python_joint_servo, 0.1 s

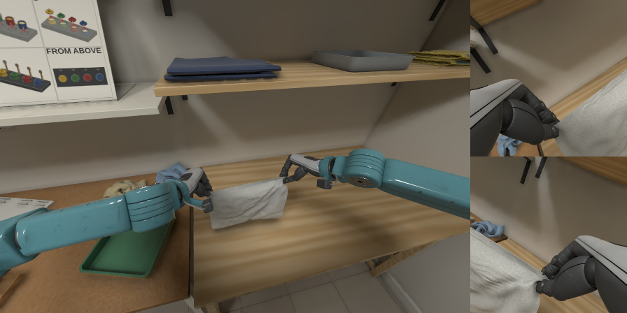R joints 42 78 -45 128 51 -40 55, 473 -256 249, 19 34 -92, 96 12 24, 0, tips 16 41 125, 22 51 126, 4 47 125. L joints 75 30 -81 125 23 -77 92, 472 -2 249, 20 -34 -92, -96 11 -25, 0, tips 12 -42 124, 21 -47 125, 3 -48 126. Torso joints 324. Base. Head -12 38. Camera 147 -18 633, 77 -16 -62, -21 -98 0
right.servo_j([0.741, 1.356, -0.789, 2.235, 0.886, -0.706, 0.966])
right.gripper.move(0.000)
right.move_thumb(0.016, 0.041, 0.125)
right.move_index(0.022, 0.051, 0.126)
right.move_middle(0.004, 0.047, 0.125)
left.servo_j([1.304, 0.529, -1.420, 2.177, 0.401, -1.338, 1.599])
left.gripper.move(0.000)
left.move_thumb(0.012, -0.042, 0.124)
left.move_index(0.021, -0.047, 0.125)
left.move_middle(0.003, -0.048, 0.126)
torso.move(0.324)
base.move(0.000, 0.000, 0.000)
head.move(-0.209, 0.664)

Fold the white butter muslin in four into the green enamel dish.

right.servo_j([0.804, 1.345, -0.821, 2.216, 0.921, -0.721, 0.945])
right.gripper.move(0.001)
right.move_thumb(0.017, 0.059, 0.118)
right.move_index(0.020, 0.037, 0.120)
right.move_middle(0.004, 0.043, 0.122)
left.servo_j([1.322, 0.526, -1.404, 2.163, 0.428, -1.335, 1.585])
left.move_thumb(0.016, -0.058, 0.118)
left.move_index(0.020, -0.037, 0.120)
left.move_middle(0.005, -0.041, 0.123)
head.move(-0.212, 0.664)
